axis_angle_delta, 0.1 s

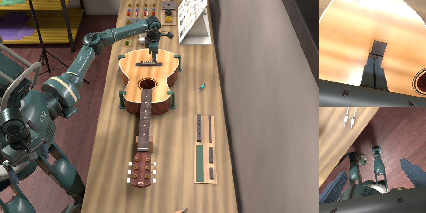R 324 -139 1152, 0 0 -100, 0 -100 0, 110. L 96 774 925, -2 1 -100, 59 -81 -2, 1. Base. Camera 1122 -474 2132, -45 56 -69, 79 61 -2

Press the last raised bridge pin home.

right position: 0.0 0.0 0.0
left position: 0.0 -0.5 2.5; rotation: -0.57 0.82 -0.02 0.1; gripper: 4.1
base: 0.0 0.0 0.0
